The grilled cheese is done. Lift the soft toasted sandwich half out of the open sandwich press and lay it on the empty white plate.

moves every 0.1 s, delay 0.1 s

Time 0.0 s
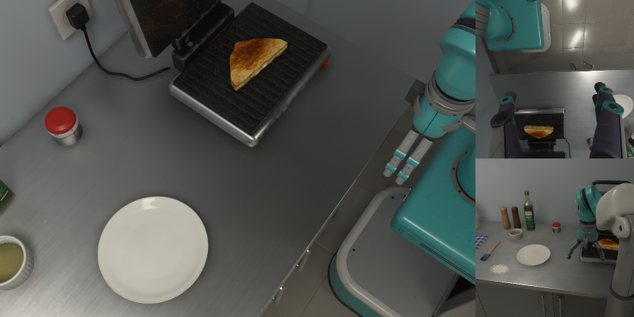C563 R563656339500600500439500421106t500437622i510562623m490562623e615633358

hold
R500498500
R500492500e500492500
R500484500e500483500
R500476500e499478499
R500472500e496479499
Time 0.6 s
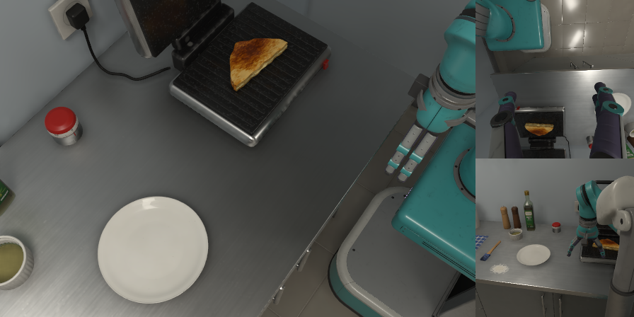C563 R563651339500600500439500421106t500437622i510562623m490562623e615630358

R500473500e497479499
R500476500e498479499
R500479500e500479500
R500480500e501478500
R500479500e500478500
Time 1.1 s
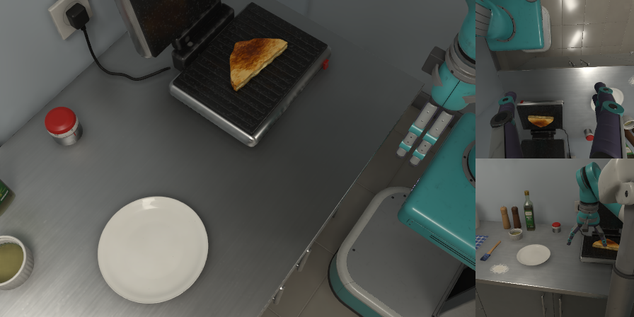C563 R563638339500600500439500421106t500437622i510562623m490562623e614619357

R500479500e500478500
R500484500e504477502
R500492501e505484502
R500497501
hold
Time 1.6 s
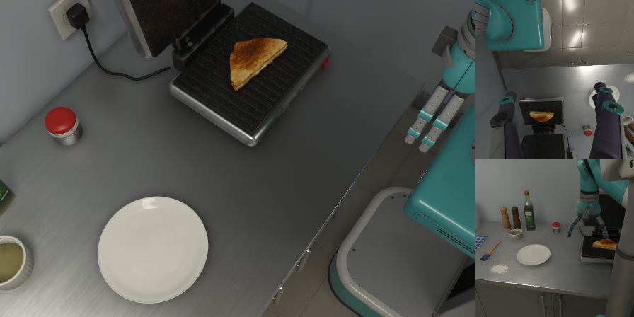C563 R563631339500600500439500421106t500437622i510562623m490562623e615608358

hold
hold
R493506510498505498500t500502500i500498500m500498500
R486513520496511496500t500505500i500495500m500495500
R480519528495515495500
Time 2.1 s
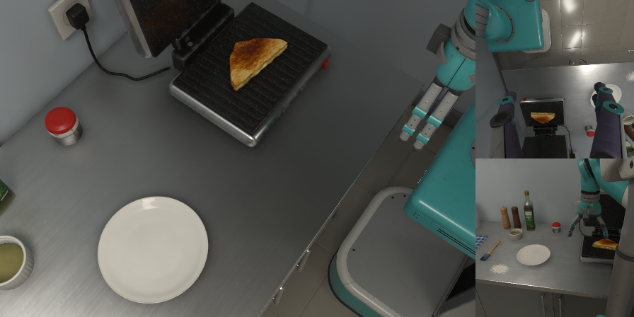C563 R561632341502600498436500424106t500438622i510561623m490561623e615609358

R479521530494517495500t500504500i500496500m500496500
R479521531493518495500t500504500i500496500m500496500
R478521532493518496500t500502500i500499500m500499500
R478521532493518497500t500502501i500498501m500498501
R478521532493518497500t500499500i500501500m500501500
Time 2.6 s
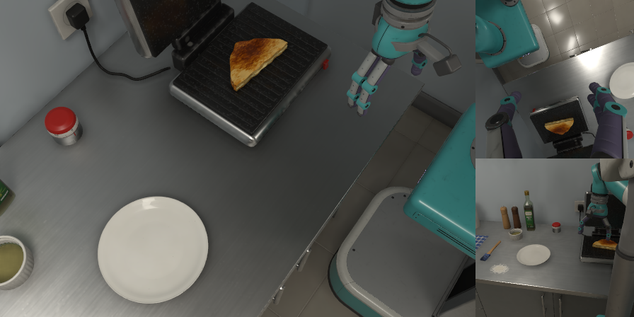C563 R550643357508598484415499447097t500444623i510555624m490555624e608611364

R479521532493517497500t500502500i500498500m500498500
R479521532492517498500t500502500i500498500m500498500
R479521532492517499500t500501499i500499499m500499499
R479521532492518499500t500502500i500499500m500499500
R478521532492518499500t500499499i500501499m500501499
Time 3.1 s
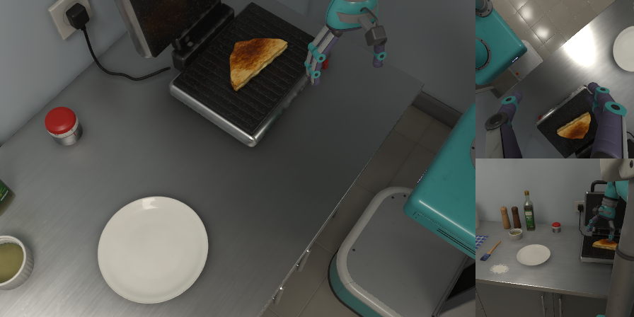C563 R539654373505595468403497476093t500446623i510553624m490553624e599615373

R478521531492518500500
R479522531492517501500
R480522531492517501500
R479521532492518502500
R479521532492518502500
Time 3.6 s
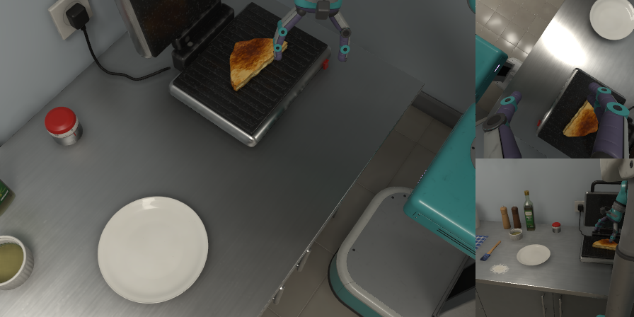C563 R528665389493589454400496508095t500445622i510554623m490554623e591623384

R479521531492518503500
R480522531493517503500
R480522531493518504500
R479521531493518505500
R479521531493518505500
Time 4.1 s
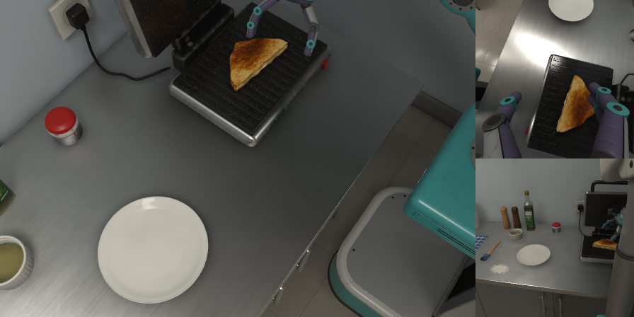C563 R517676405473581448408495540095t500445622i510554623m490554623e586632396

R480521530493517505500
R482519527494516505500
R485515522496513504500
R491509514498508503500
R495504506
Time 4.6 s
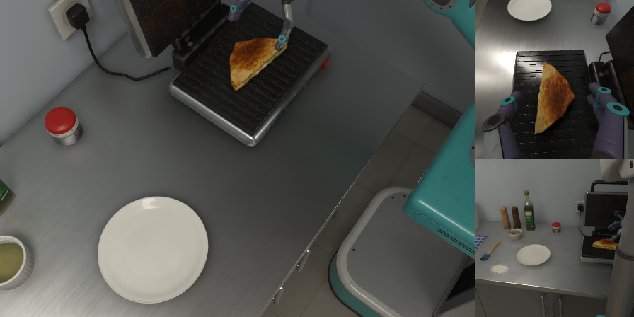C563 R507686418453573449423494563095t500445622i510554623m490554623e584642405

R498501501500501501500
hold
R500500500
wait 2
R497511497500501500500
R494522493
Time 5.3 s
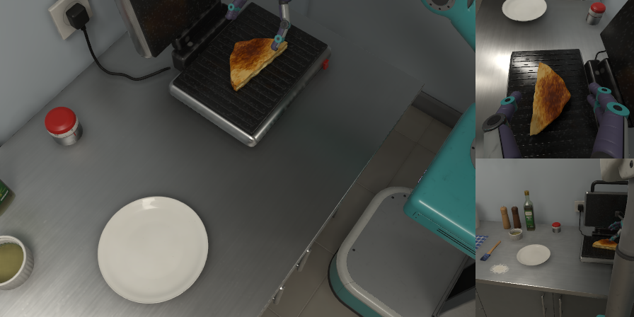C563 R506686419452572450424493564095t500445622i510554623m490554623e584643405

R494527492500501500500
R496526495500501500500
R498522498
R499518499
R500513500
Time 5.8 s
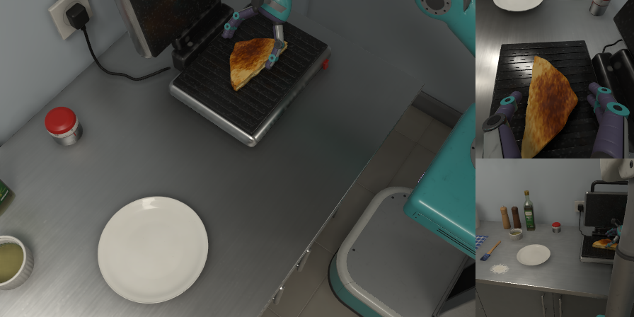C563 R504698417451572451425493566095t500445622i510554623m490554623e583644405

R500509500
hold
R500501500
hold
hold
Rt500509500i500491500m500491500
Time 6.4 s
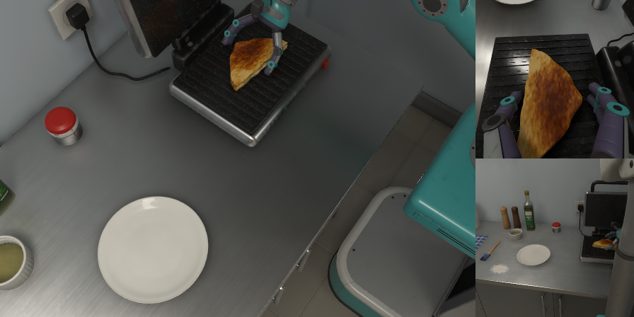C563 R504703417451572451425493566095t500445622i510554623m490554623e582645405

Rt500513500i500487500m500487500
Ri500487500m500487500
Rt500507500i500488500m500488500
Rt500505500i500494500m500494500
Rt500505500i500495500m500494500
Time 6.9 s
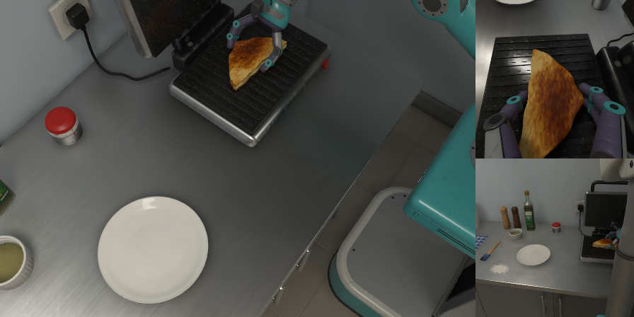C563 R504703417451572451425493566069t500457622i510539623m490540623e582645405

Rt500506500
Rt500499500i500496500
Rt500500501i500495500m500494500
Rt500501500i500494500
Rm500494500
Rt500504500i500496500m500495500
